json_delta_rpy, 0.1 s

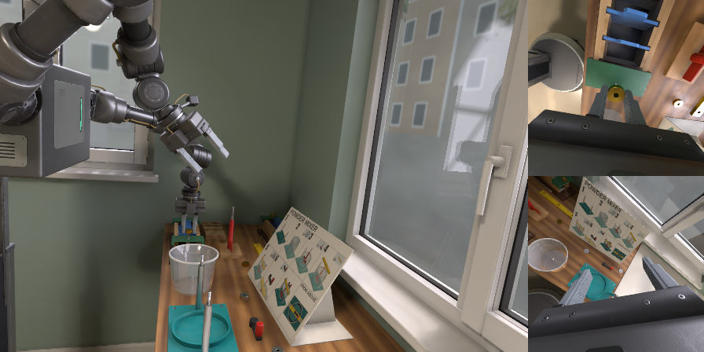R 511 -157 463, 69 16 -70, 65 -58 50, 90. L 463 276 131, 0 -1 -100, 100 8 0, 28. Base. Camera 488 -1034 580, 18 97 -16, 98 -17 10

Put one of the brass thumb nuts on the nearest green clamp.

{"left": {"position": {"x": 0.0, "y": 0.0, "z": -2.3}, "grip": 0.17}}
